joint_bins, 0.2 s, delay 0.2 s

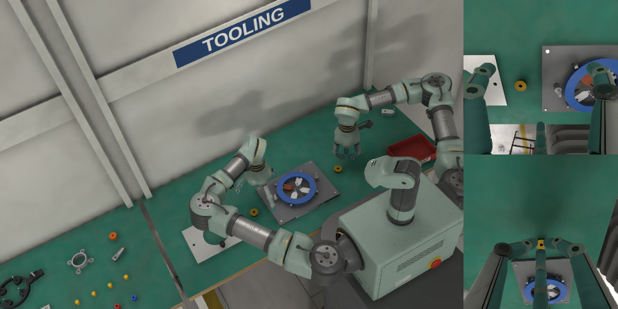R joints 97 36 -99 109 -117 101 76, 468 -151 78, 0 0 -100, -82 57 0, 12, tips 0 -15 147, 12 7 146, -12 7 147. L joints 98 39 -100 104 -117 101 -28, 494 192 80, 0 0 -100, 49 -87 0, 142, tips 0 86 144, 73 -43 145, -73 -42 145. Torso joints 283. Base. Camera -482 547 1535, 62 -18 -76, -45 -88 -16

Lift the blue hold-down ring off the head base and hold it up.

128 128 128 128 128 128 128 23 128 128 128 128 128 128 128 128 128 126 110 131 125 127 129 142 255 128 128 128 128 128 128 128 128 128 128 128 128 128
